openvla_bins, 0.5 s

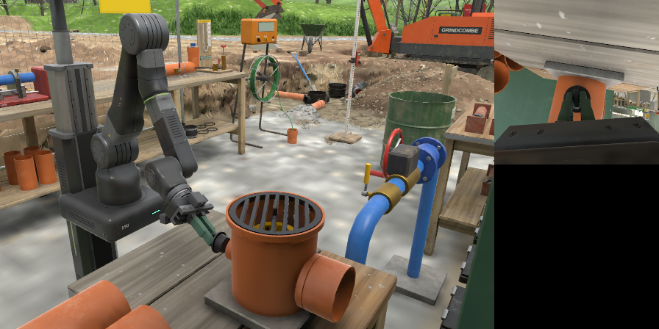R -81 175 931, 62 68 -41, 57 -3 82, 11. Base. Camera 577, 1 -94 -35

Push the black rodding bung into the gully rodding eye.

152 135 112 128 128 128 1 128 128 128
